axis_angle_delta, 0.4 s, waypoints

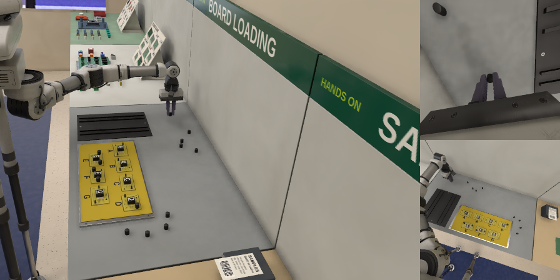R 840 301 896, 1 0 -100, -100 -1 -1, 13. Base. Camera 439 -1419 1729, 30 82 -48, 95 -29 9

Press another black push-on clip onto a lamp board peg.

position: -10.7 -9.2 2.9; rotation: -0.77 0.63 -0.11 0.2; gripper: 0.0
base: 0.0 0.0 0.0
